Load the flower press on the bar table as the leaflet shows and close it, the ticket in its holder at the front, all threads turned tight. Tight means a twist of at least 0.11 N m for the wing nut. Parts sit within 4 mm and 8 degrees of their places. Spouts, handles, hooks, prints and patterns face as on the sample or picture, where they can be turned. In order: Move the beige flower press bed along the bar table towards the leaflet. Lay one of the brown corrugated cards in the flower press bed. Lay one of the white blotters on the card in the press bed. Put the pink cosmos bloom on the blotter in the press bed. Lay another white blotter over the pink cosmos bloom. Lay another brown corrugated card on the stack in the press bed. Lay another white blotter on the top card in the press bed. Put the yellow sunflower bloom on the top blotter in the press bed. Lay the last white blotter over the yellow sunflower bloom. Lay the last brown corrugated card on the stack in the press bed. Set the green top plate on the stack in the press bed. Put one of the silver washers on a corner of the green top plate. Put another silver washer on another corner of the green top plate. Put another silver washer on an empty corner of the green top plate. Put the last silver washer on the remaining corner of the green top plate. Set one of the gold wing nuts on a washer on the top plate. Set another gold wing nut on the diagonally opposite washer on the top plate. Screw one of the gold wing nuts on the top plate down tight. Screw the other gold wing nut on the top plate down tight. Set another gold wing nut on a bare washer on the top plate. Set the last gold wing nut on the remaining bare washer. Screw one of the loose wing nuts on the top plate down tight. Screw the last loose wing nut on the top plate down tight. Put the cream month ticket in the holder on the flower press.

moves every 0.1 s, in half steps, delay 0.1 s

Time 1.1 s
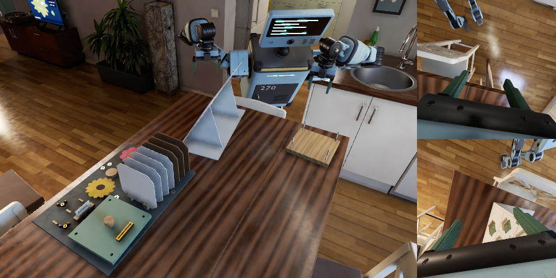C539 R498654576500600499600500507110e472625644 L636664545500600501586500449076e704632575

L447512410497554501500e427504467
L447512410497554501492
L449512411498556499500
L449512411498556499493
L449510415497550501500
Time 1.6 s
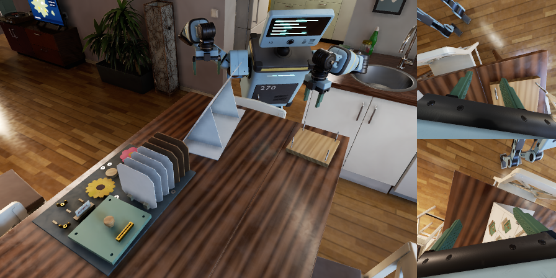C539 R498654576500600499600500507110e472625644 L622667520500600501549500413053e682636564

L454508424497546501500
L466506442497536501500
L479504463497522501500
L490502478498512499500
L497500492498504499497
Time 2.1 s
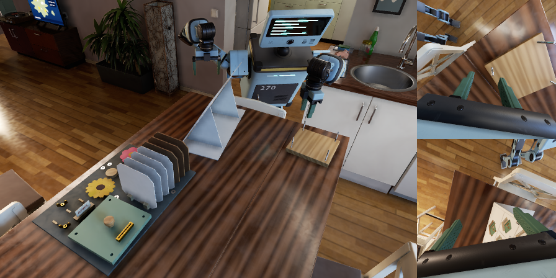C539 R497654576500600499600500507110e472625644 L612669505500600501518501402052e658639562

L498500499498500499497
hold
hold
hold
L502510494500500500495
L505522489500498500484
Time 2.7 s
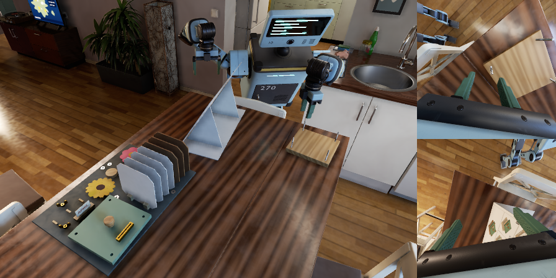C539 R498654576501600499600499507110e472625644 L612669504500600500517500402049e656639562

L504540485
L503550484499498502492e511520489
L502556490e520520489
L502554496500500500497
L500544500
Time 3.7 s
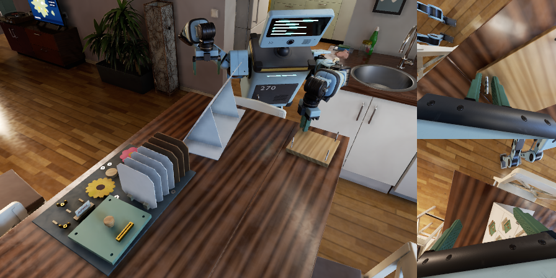C539 R498654576501600499600499507110e472625644 L613688501500600500518500402022e661648558

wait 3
L500500500
hold
hold
L502488501
L505474509500502500500
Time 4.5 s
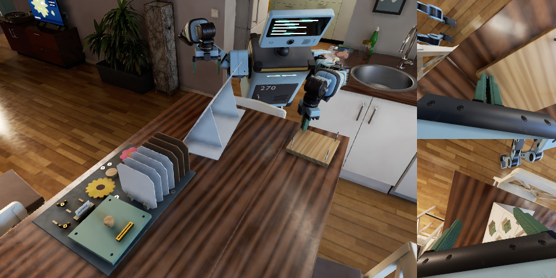C539 R498654576501600499600499507110e472625644 L613687501500600500518500402005e661648558

L513460530497508501500
L524452550494518499500
L534460569494524499500
L537476581496526500500e592486513
L539486586498528499500e586488517
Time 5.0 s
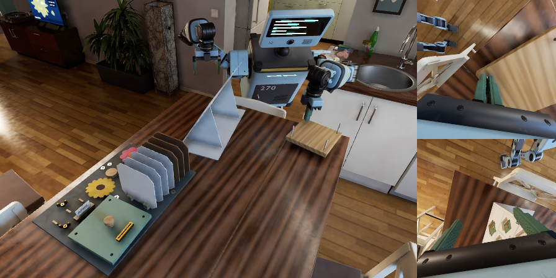C539 R498654576501600499600499507110e472625644 L618679511500600500507500400005e674644560

L539488586498528499500e580492521
L539488586498528499500e576492526
L541486587496528500500e572474535
L541486587496530500500e569474538
L538486588497530501500e563486536
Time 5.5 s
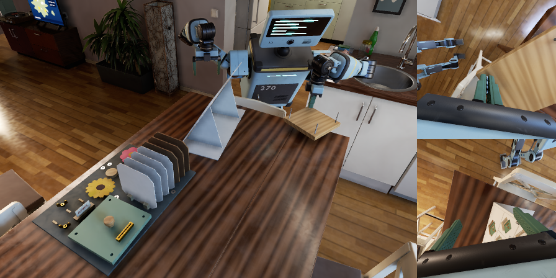C539 R498654576501600500600499507110e472625644 L628677535500600501480501402005e695641566

L539488586497528501500e558494533
L540488585497528501500e555496534
L538488584497526501500e551500533
L534490578497524501500e543498531
L524490556497518501500
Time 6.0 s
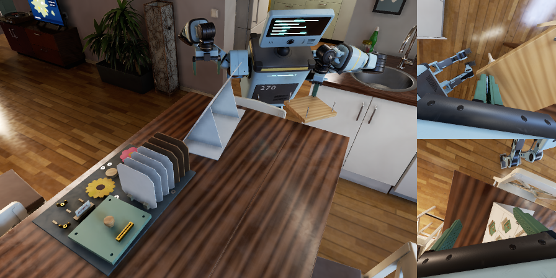C539 R498654576501600499600499507110e472625644 L639674559500600501455501411005e711639575

L514492534497512501500
L504496515
hold
L500496500497500503500
hold
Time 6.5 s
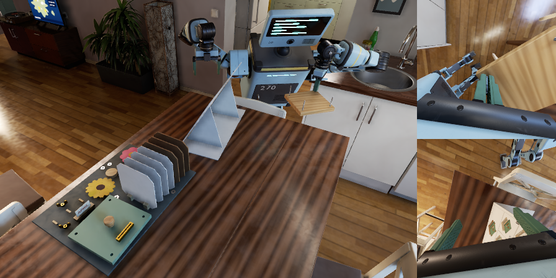C539 R498654576501600499600499507110e472625644 L643674567501600501446502416005e715639578

L500496500494500504500
R499490502e482516486 L498486499e499508493
R498476504e469522471 L498470499e492510483
R499462502498500499500e468510467 L498458499e489500485
R499450502497500501500e477492473 L499448502495500502500e487486490
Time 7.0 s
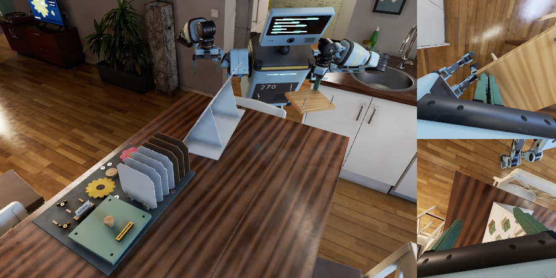C539 R498651576501600499600499507110e468627641 L643670568500600500446500416005e714641576

R501444503e485476478 L499440502e487478494
R500452504500500500500e490468487 L499446502e489472500
R499456502e493464497 L499452502e493468506
R499458502498500499500e496460500 L500456500497500503500e494470508
R501460503e497458503 L500458500495500502500e495470511
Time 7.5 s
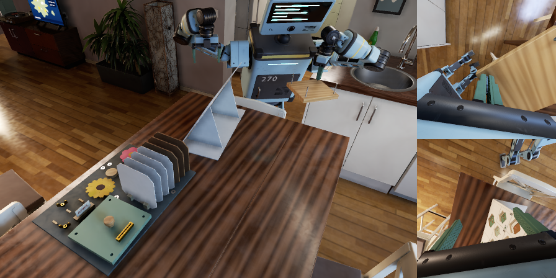C539 R497637577501600498600500507110e465620637 L643656568500600499446499416005e711634575

R501462503e498456506 L497458501e494468513
R500464500e499454506 L498460499e494470515
R499466497e502450505 L498462499e493474517
R500470496502500501500e501448507 L499470497498500504500e495474522
R501484494e501450507 L500482496e501476529
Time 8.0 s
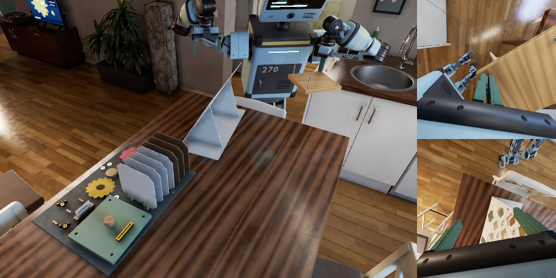C539 R497626577501600497600499507110e464608638 L643645568501600498446499416005e709627579

R501498492504500500500e501474498 L501498494499500502500e501492518
R502506494 L500504496499500502500e500502504
Le502506496
R499494502
hold
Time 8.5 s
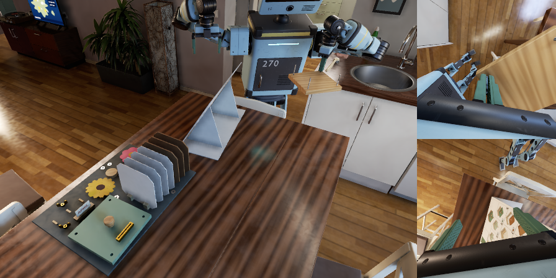C539 R498626575501600500600499507110e465602638 L643645567500600501446501416005e709625582

hold
L497490507e500486504
L491486516e501472507
L480476531e499450513
L474468545e495434517
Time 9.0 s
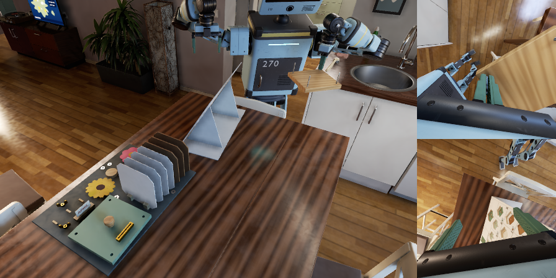C539 R498625576501600500600499507110e465602638 L642643569500600500446500416005e709622583

L471464553e492424523
L472468549e492430525
L479474534e493446521
L487482520e495462517
L496492509499500502500e497484507
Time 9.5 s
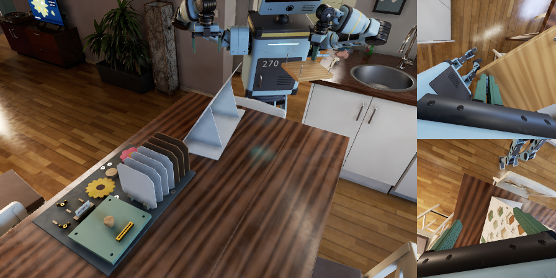C539 R497625576501600500600499507110e465602638 L635636581500600499446499416005e707605588

Le498492504
hold
L498496499
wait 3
L498494499
hold
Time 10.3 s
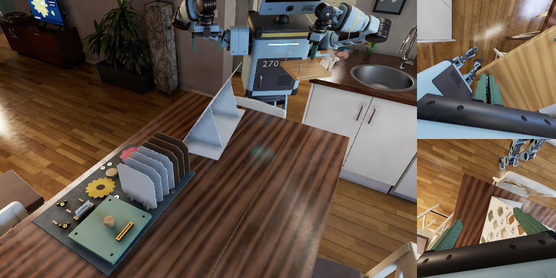C539 R498625576501600500600499507110e465602638 L634635582500600500446500416005e707603588

hold
hold
B499499500
B498497501
B496494503
B493490504
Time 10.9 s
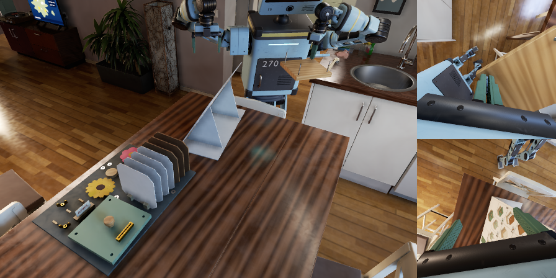C539 R497625576501600500600499507110e464602638 L634635582500600500446500416005e706603589

B490487505
B487484506
B485481507
B484478508
B482475510
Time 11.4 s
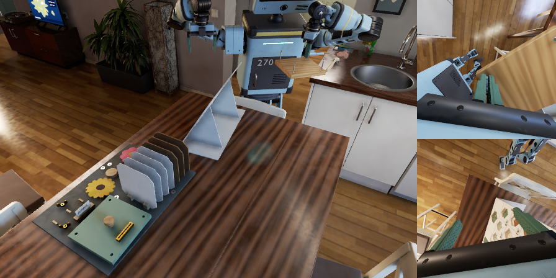C539 R491625579501600500600499509110e456602641 L627635588500600500448500415005e699603596

B480472511
B478470511
B476468512
B475467513
B474465514
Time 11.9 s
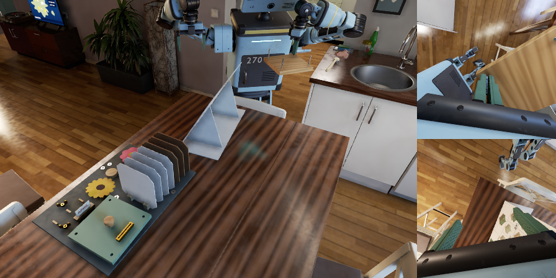C539 R477625585501600500599499513110e440602645 L613635599500600500451500413005e685603610

B473464514
B472463514
B472462514
B472461515
B472461515
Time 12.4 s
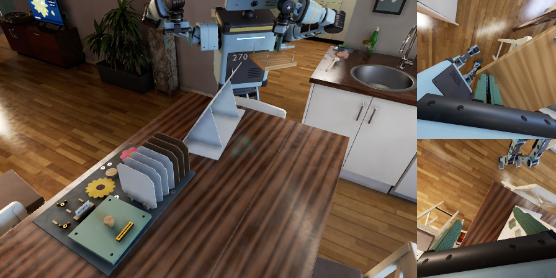C539 R460625591501600500598499519110e420602649 L594635614500600500456500410005e666603628

B471461515
B471461515
B472462515
B473463514
B474465513
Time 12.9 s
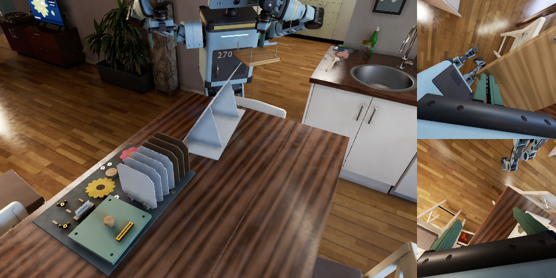C539 R440625597501600500597499524110e397602653 L574635627500600500461500408005e644603646

L501498498 B475466513
B476468512
B478470512
B480472511
B481475510
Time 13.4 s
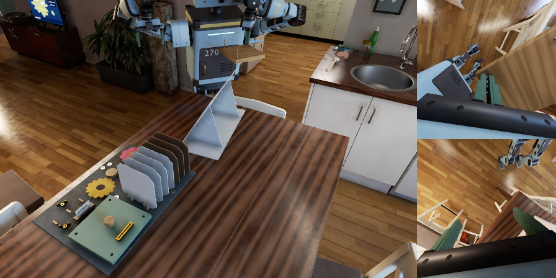C539 R424625601501600500596499529110e378602654 L555635638500600500466500406005e625603660

B483478508
B485480507
B487483507
B490486506
B493489504
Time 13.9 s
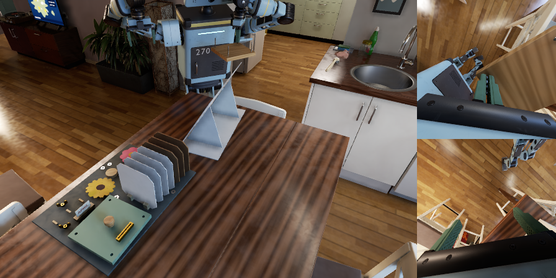C539 R413625603501600500595499532110e365602655 L543635644500600500469500405005e612603668

B495493502
B497496501
hold
B500499501
B501497502
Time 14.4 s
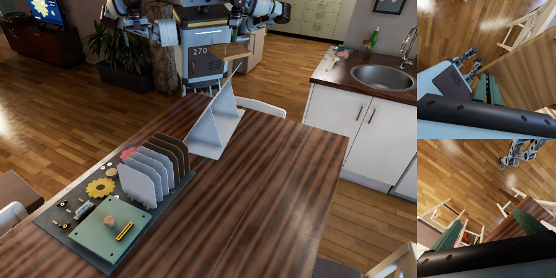C539 R409625604501600500594499533110e361602655 L539635646500600500470500405005e608603671

B501494503
B502492503
B502491504
B502489505
B503487506
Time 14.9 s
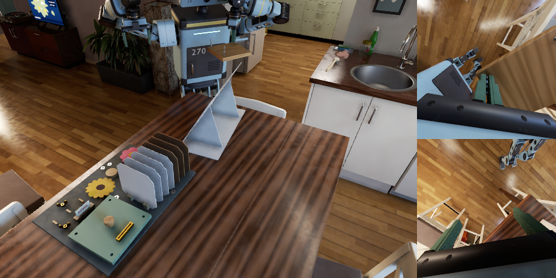C539 R408625601501600500594499534110e359602652 L537635644500600500471500404005e606603670

B504485507
B504483508
B504482509
B505480509
B505478510
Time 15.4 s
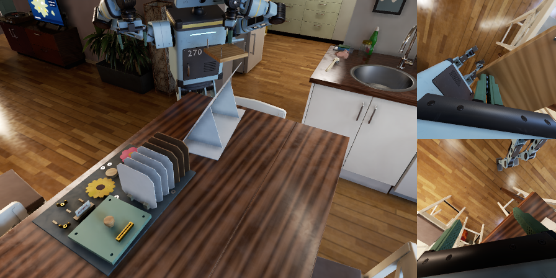C539 R403625594501600500593499537110e353602644 L532635641500600500474500404005e599603669

B506477511
B506475512
B506474512
B507473513
B507471513
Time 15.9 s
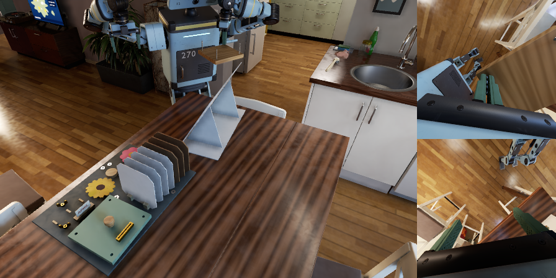C539 R397625583501600500591499541110e345602630 L523635635500600500478500403005e589603666

B507469514
B508468515
B509468515
B509467515
B508465516
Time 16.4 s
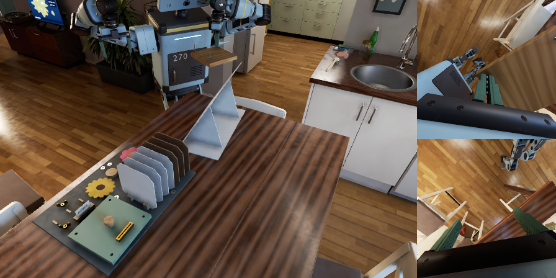C539 R389625568501600500589499546110e335602612 L512635627500600500483500401005e577603661

B508464517
B509464517
B510463517
B510462518
B510461518
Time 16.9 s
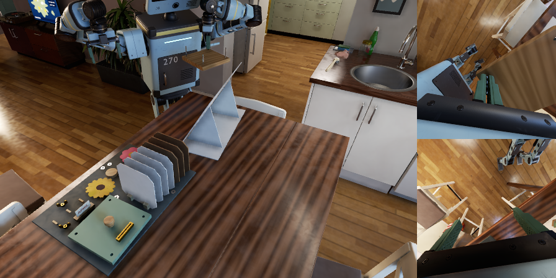C539 R381625550501600500586499551110e324602591 L500635617500600500489500401005e562603655

B510461518
B510461518
B510461519
B510460519
B510460519
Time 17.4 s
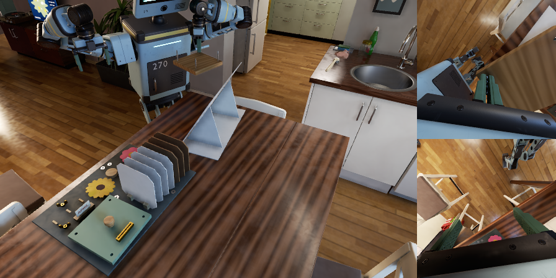C539 R374625530501600500582499557110e314602567 L488635605500600500497500400005e547603648

B510460518
B510460518
B510460519
B510460519
B510461518
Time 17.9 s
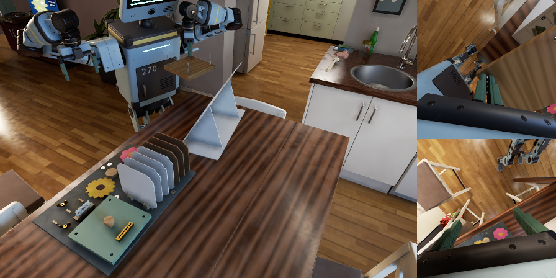C539 R368625509501600500578499563110e305602541 L476635592500600500504500400005e532603639

B509461518
B509462518
B509462518
B510463517
B509464517
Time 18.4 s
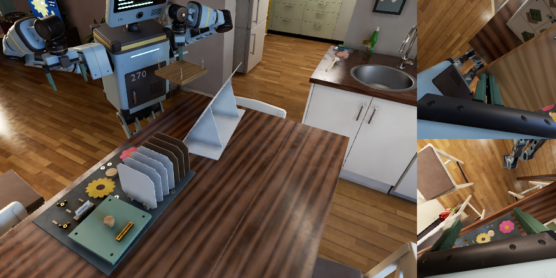C539 R364625489501600500573499568110e299602516 L466635579500600500511500401005e518603630

B509465516
B509465516
B508466516
B508468515
B508469514
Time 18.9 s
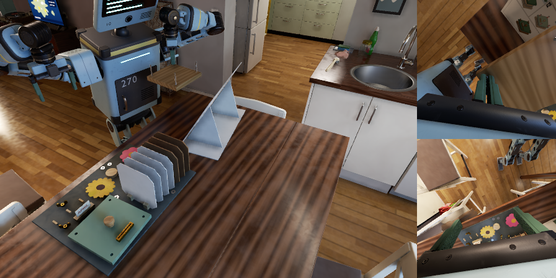C539 R361625470501600500569499573110e295602493 L457635567500600500517500401005e507603620

B507470514
B507471514
B507473513
B506474512
B506476511
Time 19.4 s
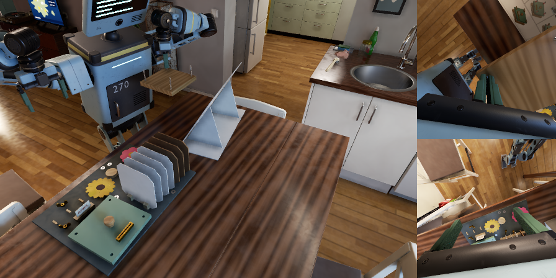C539 R360625453501600500565499576110e292602474 L450635555500600500522500403005e497603612

B506478510
B505479510
B504480509
B504482508
B504484507
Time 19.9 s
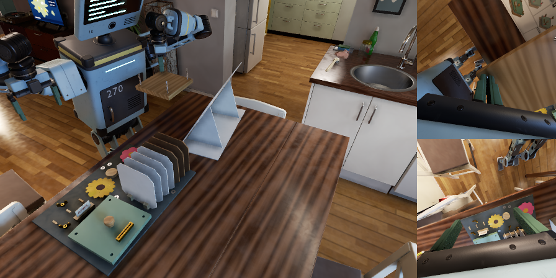C539 R359625441501600500562499579110e291602459 L446635547500600500526500403005e490603605

B504486507
B503488506
B503489505
B502491504
B501493503
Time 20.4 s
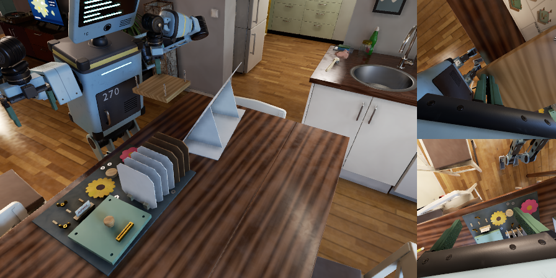C539 R359625434501600500560499580110e291602450 L443635542500600500528500404005e486603601

B501495502
B501497502
hold
hold
hold
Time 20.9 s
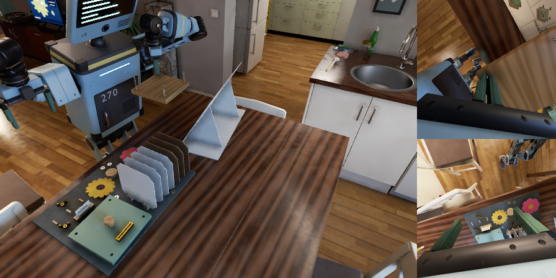C539 R359625432501600500559499581110e290602447 L443635540500600500529500404005e485603599

hold
hold
hold
L500510500
L499526502
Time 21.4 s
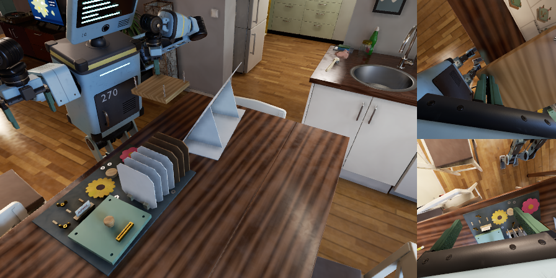C539 R359625432501600500559499581110e290602447 L443636540500600500529500404005e485603600

L501550503
L502570501
L501582503
L501586503e513542506
L501588503e511542505
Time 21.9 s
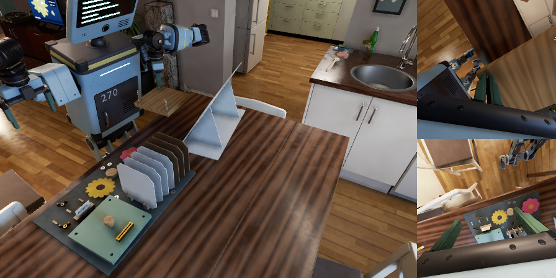C539 R359625432501600500559499581110e290602447 L443654541500600500529500404005e488612600

L501586503496498500500e509544504
L499580502e509544504
L499572502e504540500
L500558500e503534499
L500546500e502526501
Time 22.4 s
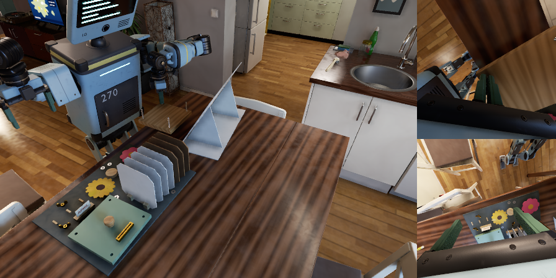C539 R359625432501600500559499581110e290602447 L443677541500600500530500405005e491624600

L500534500e500520500
L500524500e500514500
L501514498e498508499
L501510498e500506500
L501506498e499504502
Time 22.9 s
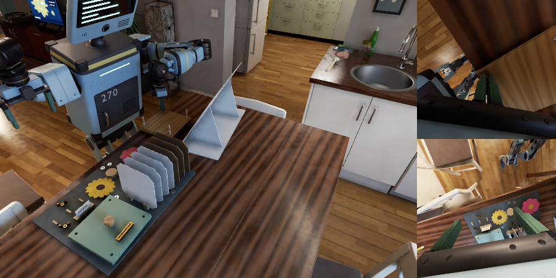C539 R359625432501600500559499581110e290602447 L443686541500600500530500405005e492630600

L500508500500500500521e500504500
hold
hold
hold
hold
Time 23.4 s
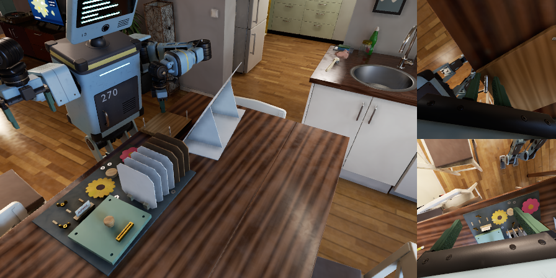C539 R359625432501600500559499581110e290602447 L443687541500600501530501405026e492631600

hold
L500500500
hold
hold
L501502503
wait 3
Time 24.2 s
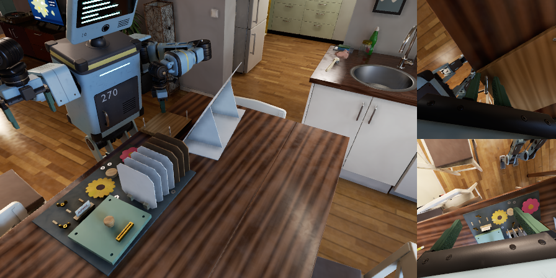C539 R359625432501600500559499581110e290602447 L443687542500600500530500405026e492631600

hold
R498502499500502500500
R497504497501506498500
R494506493503508497500
R492508492504512495500e492514499
R491510492504516495500e487516501
R489514489504520495500e487520499
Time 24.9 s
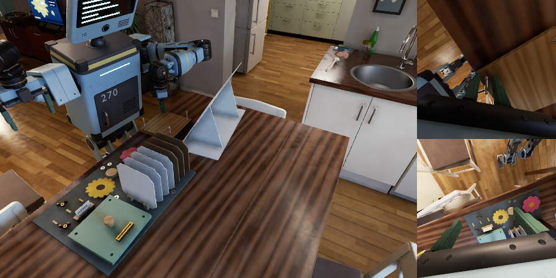C539 R358626431503600502564496577110e289604446 L443687542500600500530500405026e492631600

R490518487507522494500e486528496
R490520487509524493500e487534494
R492522488509526493500e488538493
R495526487511528494500e491540492
R499530487513528495500e494542489
